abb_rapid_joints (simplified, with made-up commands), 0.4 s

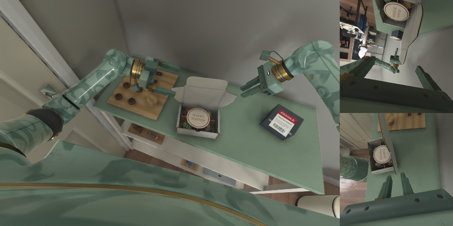R joints 53 31 -47 71 114 -103 -38, 522 -173 198, -5 51 -86, 100 10 0, 24. L joints 27 34 -30 90 129 -73 126, 462 99 246, 11 -96 -27, 99 11 0, 110. Torso joints 483. Base. Head 15 60. Camera 92 17 664, 48 13 -87, 26 -97 0
T_ROB_R: MoveAbsJ [53.0,30.8,-47.0,71.0,113.5,-102.5,-37.8], v10, fine, tool0;
T_ROB_R: g_MoveTo 24.2;
T_ROB_L: MoveAbsJ [27.3,33.5,-30.3,89.7,129.4,-73.3,126.4], v10, fine, tool0;
T_ROB_L: g_MoveTo 110.0;
Set_torso [483.4];
Set_base [0.0,0.0,0.0];
Set_head [14.9,60.0];

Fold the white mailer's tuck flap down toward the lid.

T_ROB_R: MoveAbsJ [53.1,30.7,-47.1,70.8,113.6,-102.6,-37.9], v10, fine, tool0;
T_ROB_L: MoveAbsJ [27.4,33.4,-30.4,89.5,129.4,-73.4,126.3], v10, fine, tool0;
Set_base [0.0,-0.1,0.0];
